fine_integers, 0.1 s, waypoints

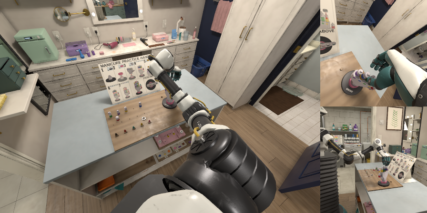R 448 -612 220, 0 -3 -100, 15 -99 3, 28, tips 15 25 124, 22 69 125, 4 68 125, -12 70 122, -28 71 109. Base. Head -48 46. Camera 55 -65 677, 45 -51 -73, -74 -67 1
44836,-61177,21952,31068,2395,-5,2824,1459,2524,12428,2155,6855,12523,415,6842,12474,-1197,6993,12153,-2776,7098,10930,0,0,0,-8358,7992

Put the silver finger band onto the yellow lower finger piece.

44856,-61202,22180,31076,2405,-30,2712,1446,2538,12426,2152,6861,12521,418,6849,12471,-1201,7054,12236,-2715,7068,10898,-9,-20,1,-8331,7992
